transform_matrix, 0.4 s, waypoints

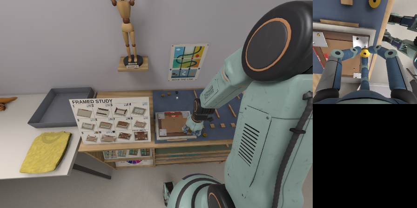R 326 -21 79, 0 0 -100, -91 42 0, 19, tips 0 -18 145, 16 8 146, -15 9 146. Base. Camera 43 205 737, 60 -4 -80, -7 -100 0
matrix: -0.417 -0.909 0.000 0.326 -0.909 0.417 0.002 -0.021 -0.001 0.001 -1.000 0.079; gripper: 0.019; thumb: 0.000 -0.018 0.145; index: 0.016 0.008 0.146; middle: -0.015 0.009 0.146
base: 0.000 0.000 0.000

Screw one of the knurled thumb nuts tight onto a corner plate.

matrix: -0.418 -0.908 0.000 0.326 -0.908 0.418 0.002 -0.021 -0.002 0.001 -1.000 0.064; gripper: 0.005; thumb: 0.000 -0.009 0.141; index: 0.006 0.001 0.140; middle: -0.003 0.002 0.140
